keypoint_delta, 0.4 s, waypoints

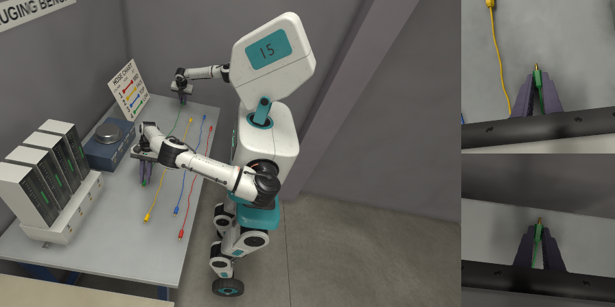R -159 929 1411, 4 94 34, 99 -1 -11, 16. L -239 929 714, -4 94 -34, -99 0 12, 16. Base. Camera 946, 12 69 72, 98 -18 0

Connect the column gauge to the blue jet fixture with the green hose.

R495448468505499496475499504 L498447493507501502476501502 B500500500
